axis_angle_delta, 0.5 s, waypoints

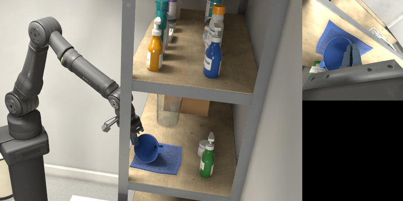R 289 -528 65, 29 -6 -96, -8 99 -9, 4. Camera -409 -1499 936, 54 68 -49, 80 -59 6

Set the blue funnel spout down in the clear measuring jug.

position: 4.8 1.0 4.7; rotation: -0.85 0.30 0.43 28.8; gripper: 0.0
